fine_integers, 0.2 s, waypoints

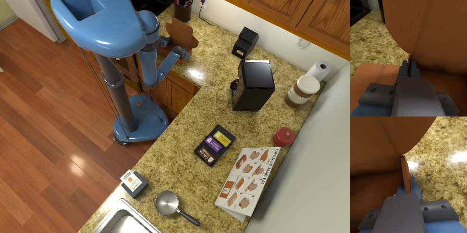R 499 -89 32, 60 16 -78, 25 -97 0, 13. L 471 130 54, 85 21 -47, 24 -97 0, 12. Base. Camera -372 -1004 1458, 29 34 -90, 79 -61 2
49858,-8926,3161,-28653,-3665,-9973,1304,47065,12955,5358,-25767,-3089,-15371,1151,0,0,0

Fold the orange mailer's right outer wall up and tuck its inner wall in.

49971,-8815,1753,-28671,-3465,-9765,7,47222,12912,4973,-25694,-3050,-15506,1916,1,-8,-5
